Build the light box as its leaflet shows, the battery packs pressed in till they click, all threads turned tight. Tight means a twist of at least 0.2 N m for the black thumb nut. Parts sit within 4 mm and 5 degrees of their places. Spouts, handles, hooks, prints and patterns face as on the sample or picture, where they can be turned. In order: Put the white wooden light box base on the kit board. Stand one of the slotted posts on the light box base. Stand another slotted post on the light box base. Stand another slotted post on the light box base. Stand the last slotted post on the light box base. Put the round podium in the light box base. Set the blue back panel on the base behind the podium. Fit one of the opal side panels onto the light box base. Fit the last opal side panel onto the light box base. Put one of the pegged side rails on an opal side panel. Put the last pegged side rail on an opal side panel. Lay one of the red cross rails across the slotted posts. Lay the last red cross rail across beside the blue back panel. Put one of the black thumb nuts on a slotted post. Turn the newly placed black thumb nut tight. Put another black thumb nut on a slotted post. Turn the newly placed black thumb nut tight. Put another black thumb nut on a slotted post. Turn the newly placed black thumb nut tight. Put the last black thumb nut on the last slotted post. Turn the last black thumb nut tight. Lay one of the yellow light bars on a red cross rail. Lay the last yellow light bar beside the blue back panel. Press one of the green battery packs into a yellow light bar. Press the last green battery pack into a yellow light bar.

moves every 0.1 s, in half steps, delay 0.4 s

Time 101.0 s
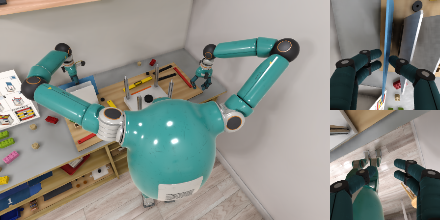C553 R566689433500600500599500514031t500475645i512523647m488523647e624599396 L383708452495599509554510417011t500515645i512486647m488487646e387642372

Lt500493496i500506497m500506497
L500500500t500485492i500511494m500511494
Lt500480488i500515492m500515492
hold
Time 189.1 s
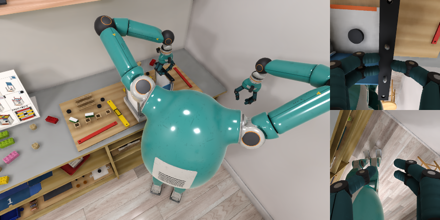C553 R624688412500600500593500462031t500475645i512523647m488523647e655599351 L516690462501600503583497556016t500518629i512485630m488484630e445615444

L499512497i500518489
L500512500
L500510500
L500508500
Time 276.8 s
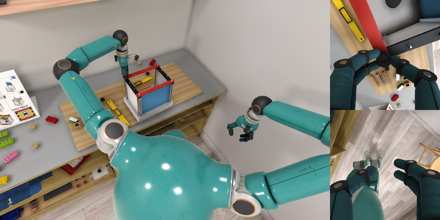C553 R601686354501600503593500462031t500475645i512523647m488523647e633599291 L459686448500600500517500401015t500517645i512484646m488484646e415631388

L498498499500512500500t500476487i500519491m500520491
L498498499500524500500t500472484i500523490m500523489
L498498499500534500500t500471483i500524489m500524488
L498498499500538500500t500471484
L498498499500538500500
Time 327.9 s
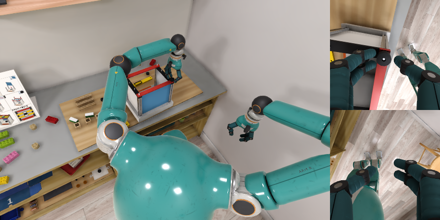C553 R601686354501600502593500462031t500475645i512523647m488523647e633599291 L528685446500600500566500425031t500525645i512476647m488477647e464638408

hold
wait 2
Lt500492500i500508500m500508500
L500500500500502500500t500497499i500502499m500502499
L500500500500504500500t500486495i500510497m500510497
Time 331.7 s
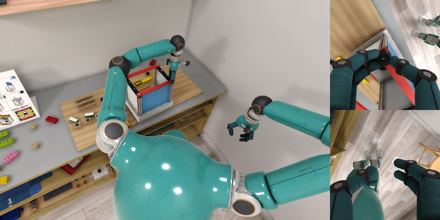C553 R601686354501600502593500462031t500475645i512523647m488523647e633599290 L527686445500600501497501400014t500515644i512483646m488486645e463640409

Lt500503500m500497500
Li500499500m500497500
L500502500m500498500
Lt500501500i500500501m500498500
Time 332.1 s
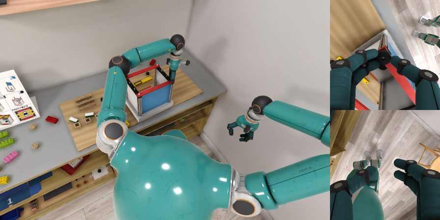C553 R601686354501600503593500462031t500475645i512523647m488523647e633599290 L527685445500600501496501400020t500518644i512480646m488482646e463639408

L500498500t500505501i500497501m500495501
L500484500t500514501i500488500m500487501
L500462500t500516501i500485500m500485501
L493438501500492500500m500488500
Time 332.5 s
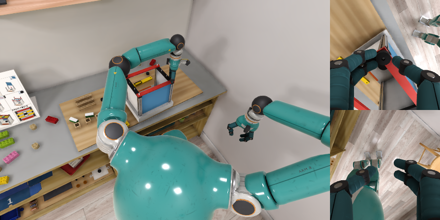C553 R601686354500600502592500462031t500475645i512523647m488523647e633599291 L527685445500600501496501400025t500521644i512478646m488480646e463639408

L484424501500482500500
L465424503500464500500
L446434505500446500500e465452485
L433448505500436500500t500501500m500499500e451454482
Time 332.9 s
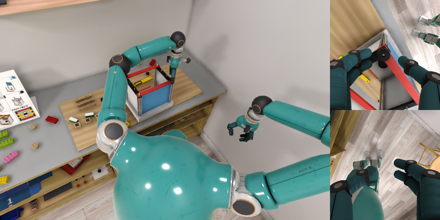C553 R601686354501600502593500462031t500475645i512523647m488523647e633599291 L527680445500600501496501400050t500534645i512467647m488467647e463638408

L427458504500434500500
L424472505498434499500
L421478506498434499500
L420486505500436500500
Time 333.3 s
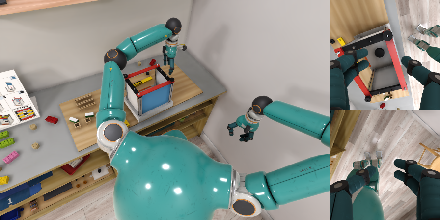C553 R601686354500600502593501462031t500475645i512523647m488523647e633599291 L518665446501600501527501404058t500538645i512463646m488463646e460629406

L418492504499436502500
L415496505499434502500
L415500505500434500500
L415506505500436500500
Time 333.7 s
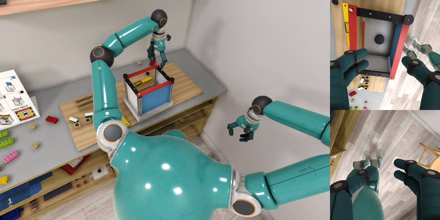C553 R601686354500600502592501462031t500475645i512523647m488523647e633599291 L502659447501600501569500428058t500538645i512463646m488463646e448624403

L415512505500436500500
L415516505500436500500
L415520505500436500500
L415526505498434499500
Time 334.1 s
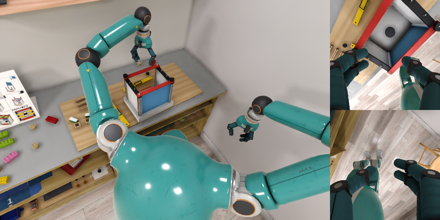C553 R601686354500600502593501462031t500475645i512523647m488523647e633599291 L484658448500600501595500468058t500538645i512463646m488463646e435624398

L413532504498434499500e453504468
L413538504500436500500
L415544505500436500500
L418552504499436502500
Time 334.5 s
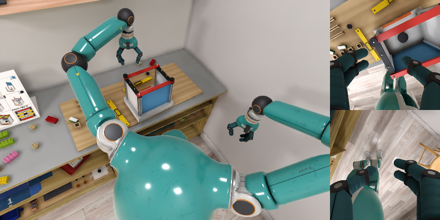C553 R601686354500600502593501462031t500475645i512523647m488523647e633599290 L468661448500600501600500509058t500538645i512463646m488463646e423626392

L418560504499436502500
L420572505500436500500
L421580506500436500500
L427592504500438500500
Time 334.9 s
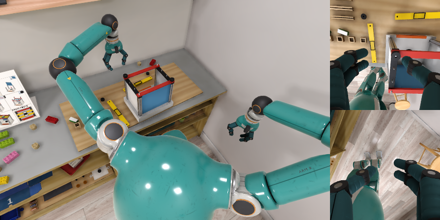C553 R601686354500600503592501462031t500475645i512523647m488523647e633599291 L447671449501600500580499560058t500538645i512463646m488463646e413627386

L432602502502440501500
L443610503502446501500
L453614501500452500500
L466616501500462500500
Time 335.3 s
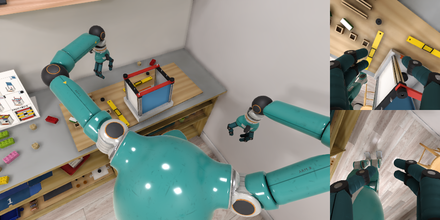C553 R601686354500600503593501462031t500475645i512523647m488523647e633599290 L432684450500600500549500587059t500538645i512463646m488463646e407632380

L475612501500470500500
L485596499500482500500
L491578500502492501500
L496556500502498501500
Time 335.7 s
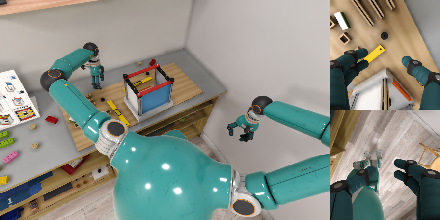C553 R601686354500600503592501462031t500475645i512523647m488523647e633599290 L418711451500600500506500600059t500538645i512463646m488463646e404637379

L498536499
L500518500
hold
hold
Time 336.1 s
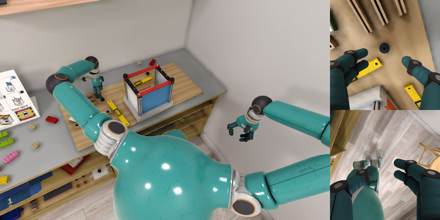C553 R601686354501600503593500462031t500475645i512523647m488523647e633599290 L415730451500600500495500600059t500538645i512463646m488463646e405645382

hold
hold
hold
L500498500
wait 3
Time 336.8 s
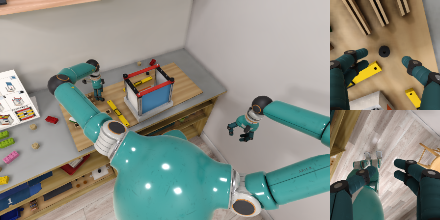C553 R601686354501600502593500462031t500475645i512523647m488523647e633599291 L415734451500600500495500600059t500538645i512463646m488463646e405647383

L503518499t500493500i500505500m500505500
L505536498500498500500t500490500
L505542498t500495500m500505500
L504536500t500495500i500505500m500505500
L503532499i500505500m500505500
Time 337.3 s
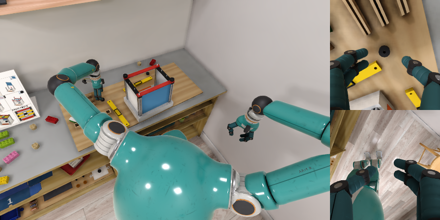C553 R601686354501600502593500462031t500475645i512523647m488523647e633599291 L415734451500600500495500600059t500538645i512463646m488463646e405647383

L500526500i500505500m500505500
L498514499t500491498i500507499m500507499
L500506500t500499500i500502500m500502500
hold
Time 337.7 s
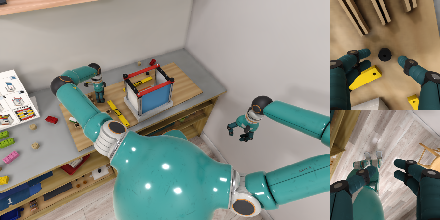C553 R601686354501600502593500462031t500475645i512523647m488523647e633599291 L416741451500600500494500600046t500531645i512468646m488468646e406651384

hold
Lt500497500i500503500m500503500
Lt500489500i500511500m500511500
Lt500489500i500511500
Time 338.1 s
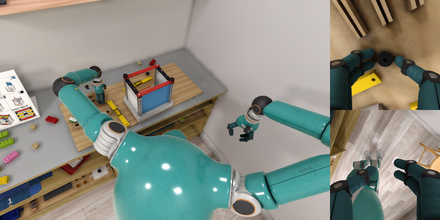C553 R601686354501600502593500462031t500475645i512523647m488523647e633599290 L416745451500600500494500600034t500525644i512474646m488474646e407652385

Lt500499500i500501500m500501500
Lt500494498i500504499m500504499
Lt500489495i500509497m500507497
Lt500483494i500513496m500513496
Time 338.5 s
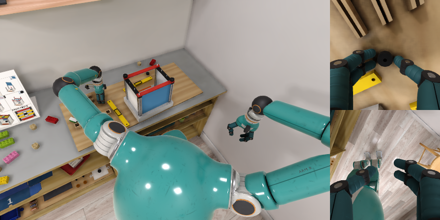C553 R601686354500600503593500462031t500475645i512523647m488523647e633599290 L416745451500600500494500600026t500521645i512479646m488479646e407653385

Lt500486495i500513496
Lt500489497i500511497m500508498
Lt500492497i500509497m500505498
hold
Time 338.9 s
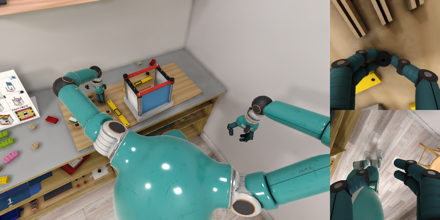C553 R601686354501600502593500462031t500475645i512523647m488523647e633599291 L416745451500600500494500600018t500517644i512481646m488483646e407653385

L500496500m500505498
L500478500
L500456500
L502432501e494462490
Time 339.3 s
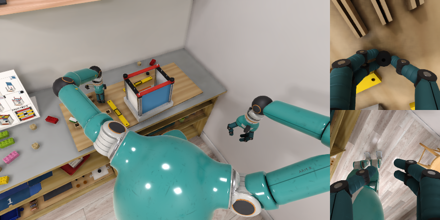C553 R601686354501600502593500462031t500475645i512523647m488523647e633599291 L416745451500600500494500600017t500517645i512481646m488484646e407653385

L506414501500498500500
L513396495498494499500
L523388489498490499500
L537384485500486500500t500490496i500510497
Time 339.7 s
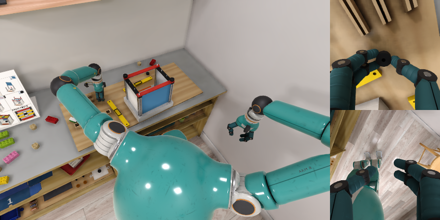C553 R601686354501600502593500462031t500475645i512523647m488523647e633599290 L416740451500600500494500600017t500517645i512481646m488484645e406650384

L548390479500482500500t500489495i500511496m500507498
L561398472498480499500t500487495i500512496m500508498
L571408466498478499500i500513495m500509497
L581418462498474499500t500486495
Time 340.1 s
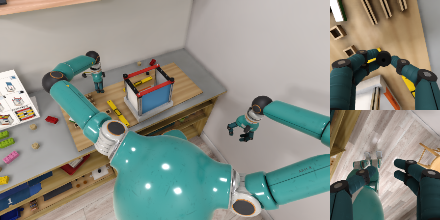C553 R601686354501600502593500462031t500475645i512523647m488523647e633599291 L420716450500600500489500599017t500517645i512481646m488484645e404640380

L590428458498472499500
L596440454498470499500
L600450451498470499500
L604460449498468499500e523482521
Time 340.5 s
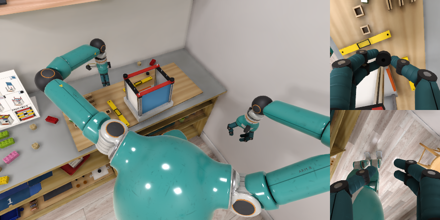C553 R601686354501600502593500462031t500475645i512523647m488523647e633599291 L434695443500600501473500596016t500517644i512482646m488484646e402633375

L606470448498466499500t500489495i500512496m500507497e530480526
L604480449500468500500t500490496i500510497m500506498
L598490451498468499500t500489495i500512496m500507498
L583496459498470499500t500487495i500513496m500508498
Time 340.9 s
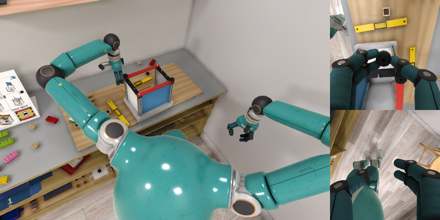C553 R601686354501600502593500462031t500475645i512523647m488523647e633599291 L454682433500600500453500588016t500516645i512482646m488484646e404630377

L567502469498476499500t500491497i500510497m500505499
L546508480498482499500
L528510489498488499500m500506498
L512508495
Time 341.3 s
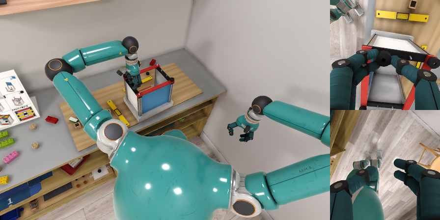C553 R601686354501600502592500462031t500475645i512523647m488523647e632599291 L476678422500600500434500575017t500517645i512482646m488484646e411627383

hold
hold
hold
hold
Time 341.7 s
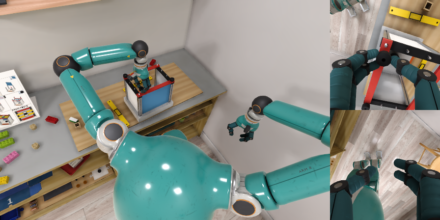C553 R601686354501600502593500462031t500475645i512523647m488523647e632599291 L484680419500600500426500567017t500517645i512482646m488484646e417626388

hold
L501500503
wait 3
L498502499
L495504497502500501500
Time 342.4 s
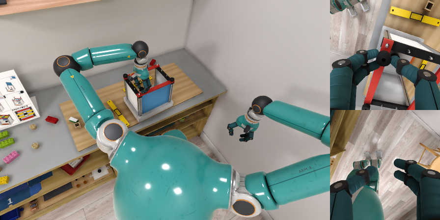C553 R601686354501600503593500462031t500475645i512523647m488523647e632599291 L485680419500600499425500566017t500517645i512482646m488484646e417627388

L491504496
L490504493
L490504493
L491504496
L491504496
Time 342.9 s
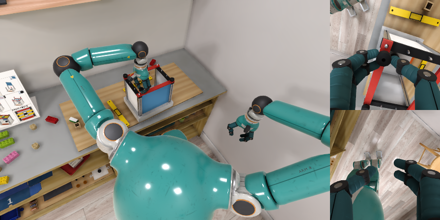C553 R601686354500600502593500462031t500475645i512523647m488523647e632599291 L484681418500600500425500567017t500517645i512482646m488484646e417627388

L493506496
L495508497
L498508499
L500510500
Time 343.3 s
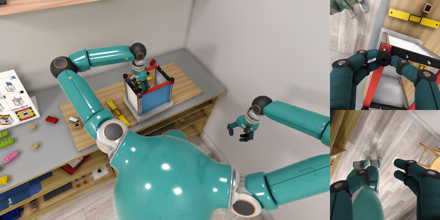C553 R601686354501600502593500462031t500475645i512523647m488523647e633599291 L482681417500600500425500566017t500517645i512482646m488484646e415627386

L500512500
L500512500
L501510498
L501510498
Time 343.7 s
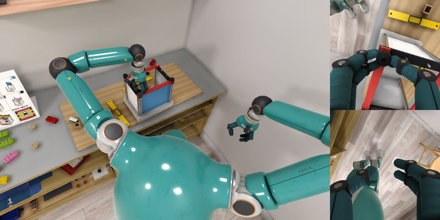C553 R601686354501600502593500462031t500475645i512523647m488523647e632599291 L481683417500600500425500566017t500517645i512482646m488484646e414627385

hold
Lt500489496
Lt500488495i500511496m500507498
Lt500486494i500512496m500508497
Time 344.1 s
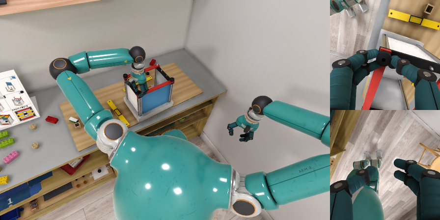C553 R601686354501600502593500462031t500475645i512523647m488523647e632599291 L481686417500600500425500566017t500517645i512482646m488484646e414628386

L500502500502508501500t500483492i500515494m500510496
L500502500502528501500m500511496
L500502500500556500500t500482492i500516494
L500502500500588500500e498500499
L500502500500610500500
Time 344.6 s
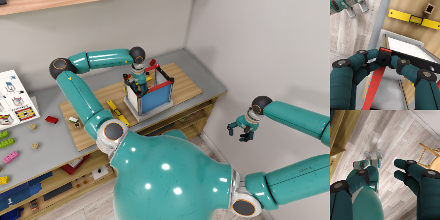C553 R601686354500600502593500462031t500475645i512523647m488523647e632599291 L481686417500600500425500566016t500517645i512482646m488484646e413628386

L501502498500618500500
L501502498500620500500
L498502499502622501500e498502499
L498502499503622499500
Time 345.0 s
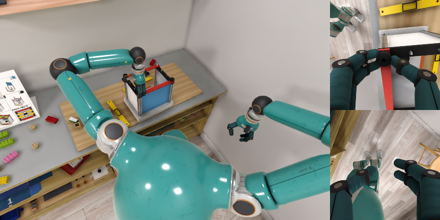C553 R601686354500600502593500462031t500475645i512523647m488523647e633599291 L482686417500600501466499594016t500516645i512482646m488485645e413629386

L498502499501620498500
L498502499500620500500
L498502499500620500500
L498502499500620500500e498502499
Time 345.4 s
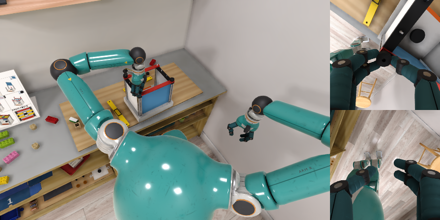C553 R601686354500600503593501462031t500475645i512523647m488523647e633599290 L482686416500600501551499586016t500516645i512482646m488485645e413630386

L498502499500620500500
L497502501501620498500
L497502501501620498500t500484493i500515495m500509497
L497502501500620500500t500482492i500516494m500511496
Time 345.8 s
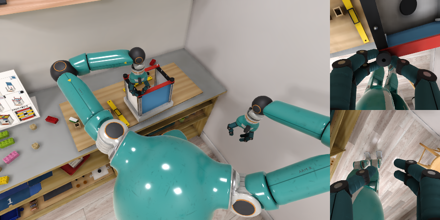C553 R601686354500600502593500462031t500475645i512523647m488523647e633599291 L482686416501600500599499515016t500516645i512482646m488485645e413631386

L499502502502622501500e499502502
L499502502500622500500
L499502502500620500500
L499502502500620500500
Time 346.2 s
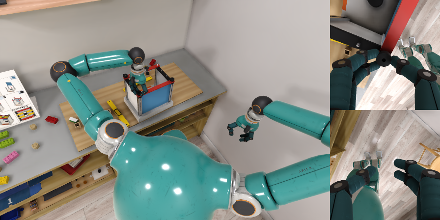C553 R601686354500600502593500462031t500475645i512523647m488523647e632599291 L481686416501600500574500433016t500516645i512482646m488485645e412632386

L499502502500620500500e500502500
L501502503500620500500
L501502503500620500500
L501502503500604500500t500486494i500513496m500507498
